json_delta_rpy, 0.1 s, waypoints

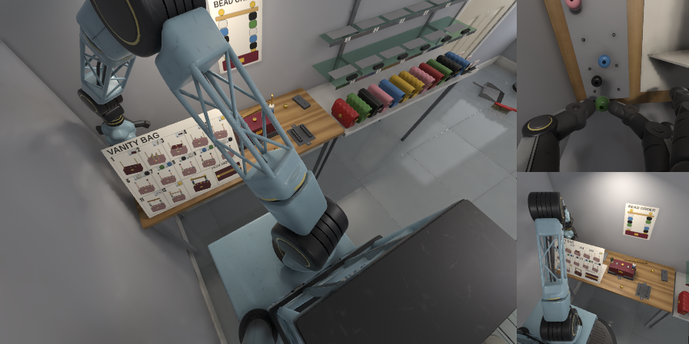R 701 368 101, 10 15 -98, -98 20 -7, 17, tips 0 -23 175, 30 103 172, 0 17 177, -30 103 173. Camera -1 171 799, 44 -25 -86, -49 -87 0

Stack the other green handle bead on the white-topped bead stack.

{"arm": {"position": {"x": 8.8, "y": -63.9, "z": 58.2}, "rotation": {"roll": 0.5, "pitch": 1.5, "yaw": -20.1}, "grip": 0.02, "thumb": {"thumb_x": 0.0, "thumb_y": 13.3, "thumb_z": -4.6}, "index": {"index_x": 0.0, "index_y": -5.7, "index_z": 2.5}, "middle": {"middle_x": 0.0, "middle_y": -19.4, "middle_z": -8.3}, "ring": {"ring_x": 0.0, "ring_y": -4.7, "ring_z": 2.5}}}
